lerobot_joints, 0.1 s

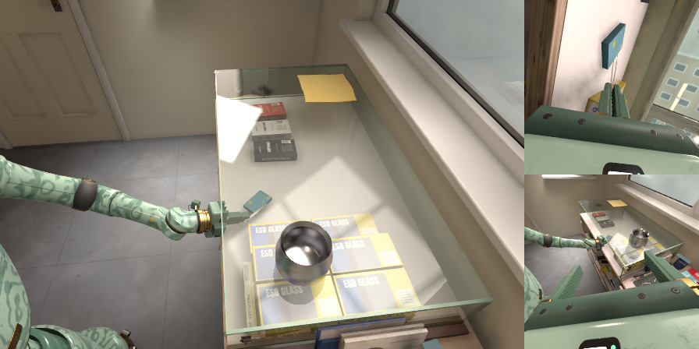R joints 17 105 18 128 -45 44 -61, 424 -204 1210, 45 80 -40, 89 -35 28, 110. L joints 34 27 -34 84 -15 -51 -6, 678 304 800, 92 23 -31, 30 9 95, 3. Torso joints 264. Camera 653 -276 1606, 9 68 -73, 99 -12 1
{"right_j1.pos": 17.4, "right_j2.pos": 104.8, "right_j3.pos": 18.4, "right_j4.pos": 128.4, "right_j5.pos": -45.4, "right_j6.pos": 43.9, "right_j7.pos": -60.5, "right_grip.pos": 100, "left_j1.pos": 34.0, "left_j2.pos": 27.4, "left_j3.pos": -34.3, "left_j4.pos": 83.7, "left_j5.pos": -15.0, "left_j6.pos": -51.0, "left_j7.pos": -5.7, "left_grip.pos": 3, "t1.pos": 263.5}

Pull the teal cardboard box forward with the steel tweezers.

{"right_j1.pos": 17.4, "right_j2.pos": 104.8, "right_j3.pos": 18.4, "right_j4.pos": 128.4, "right_j5.pos": -45.4, "right_j6.pos": 43.9, "right_j7.pos": -60.5, "right_grip.pos": 100, "left_j1.pos": 32.3, "left_j2.pos": 28.7, "left_j3.pos": -33.5, "left_j4.pos": 86.0, "left_j5.pos": -14.5, "left_j6.pos": -51.7, "left_j7.pos": -5.5, "left_grip.pos": 3, "t1.pos": 263.5}
